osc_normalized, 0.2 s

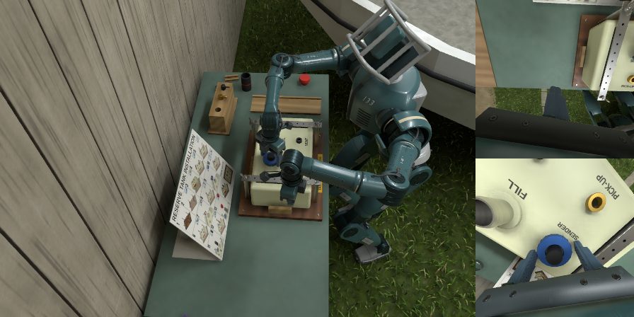R 482 42 170, 0 1 -100, -53 85 0, 73. L 491 331 291, -1 0 -100, -51 -86 0, 0. Base. Camera 761 1151 1593, -8 -62 -78, -97 22 -8

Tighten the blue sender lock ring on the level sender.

[0.000, 0.000, 0.000, 0.000, 0.000, 0.000, -0.32, 0.000, 0.000, 0.000, 0.000, 0.000, 0.000, 1.00, 0.000, 0.000, 0.000]
